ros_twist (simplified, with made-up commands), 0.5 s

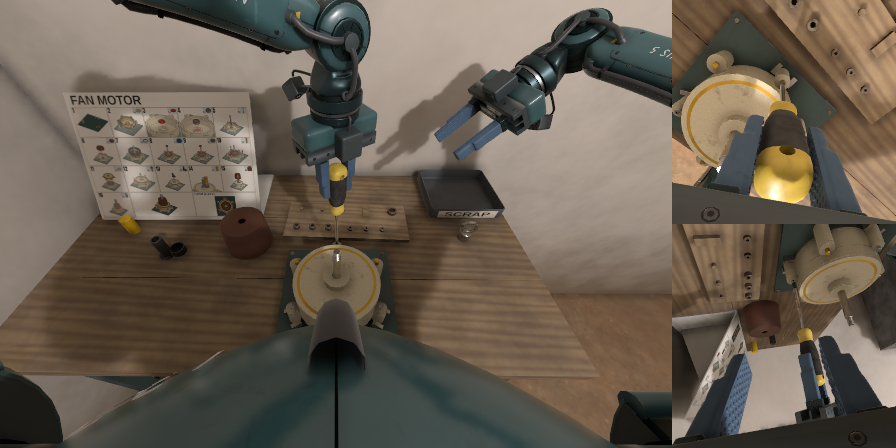R 507 -205 255, -20 72 -66, -97 -26 1, 52. L 432 1 219, 1 -1 -100, 52 -85 1, 32. Base. Head 0 49. Camera 107 0 490, 66 0 -75, 0 -100 0

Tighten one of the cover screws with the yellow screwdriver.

right_twist: {linear: {x: 0.000, y: 0.000, z: 0.000}, angular: {x: 0.00, y: 0.00, z: 0.00}}
right_gripper: {position: 0.052}
left_twist: {linear: {x: -0.004, y: -0.002, z: 0.000}, angular: {x: -0.02, y: 0.00, z: -2.24}}
left_gripper: {position: 0.000}
cmd_vel: {linear: {x: 0.000, y: 0.000}, angular: {z: 0.000}}
head: {pan: 0.00, tilt: 0.00}
